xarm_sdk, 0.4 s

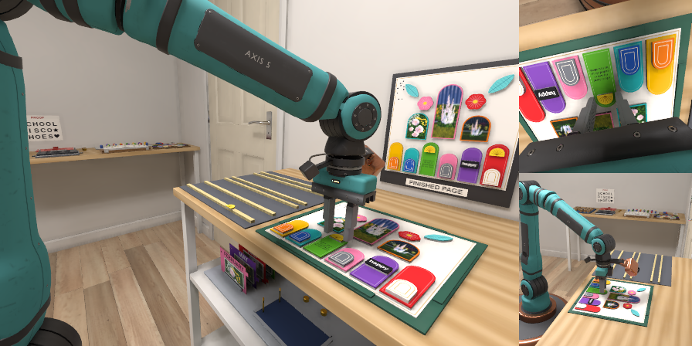R 366 -477 26, 0 0 -100, 54 84 0, 34. Base. Camera -111 -457 249, 93 29 -23, 30 -96 1
arm.set_servo_cartesian([366.0, -476.9, 26.0, 179.8, 0.0, 147.2])
arm.set_gripper_position(264)
base.move(0.0, 0.0, 0.0)

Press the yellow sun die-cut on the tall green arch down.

arm.set_servo_cartesian([367.9, -478.8, 28.2, 179.8, -0.1, 147.2])
arm.set_gripper_position(1)
base.move(0.0, -0.3, 0.0)
